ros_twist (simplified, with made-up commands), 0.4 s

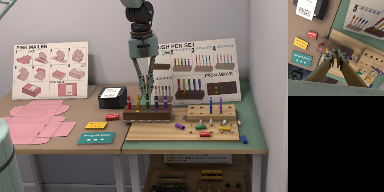R 749 -382 916, 0 0 -100, 25 -97 0, 6. Base. Camera -761 -641 1519, 91 16 -38, 14 -99 -9

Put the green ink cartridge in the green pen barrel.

twist: {linear: {x: -0.002, y: 0.002, z: 0.001}, angular: {x: 0.00, y: 0.00, z: 0.00}}
gripper: {position: 0.021}
cmd_vel: {linear: {x: 0.000, y: 0.000}, angular: {z: 0.000}}
